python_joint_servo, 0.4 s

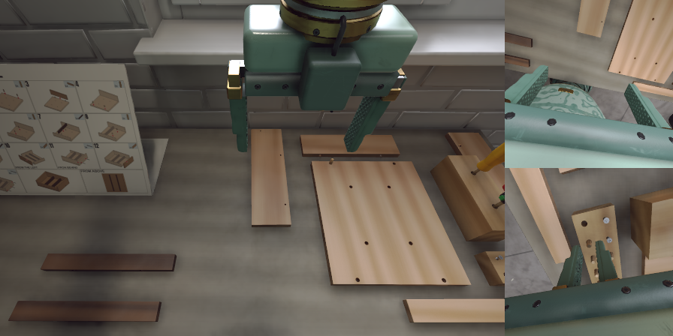R joints 63 112 -85 121 104 -67 119, 261 -523 66, 0 0 -100, 100 0 0, 20. L joints 135 5 -91 103 155 -102 128, 345 -50 331, 0 0 -100, 0 -100 0, 110. Torso joints 258. Base. Head 0 55. Camera 172 0 521, 57 0 -82, 0 -100 0
right.servo_j([1.100, 1.958, -1.480, 2.119, 1.821, -1.165, 2.085])
right.gripper.move(0.020)
left.servo_j([2.357, 0.086, -1.592, 1.793, 2.709, -1.782, 2.227])
left.gripper.move(0.110)
torso.move(0.258)
base.move(0.000, 0.000, 0.000)
head.move(0.000, 0.960)

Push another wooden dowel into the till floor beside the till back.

right.servo_j([1.081, 1.916, -1.523, 2.092, 1.755, -1.102, 2.092])
head.move(-0.002, 0.960)
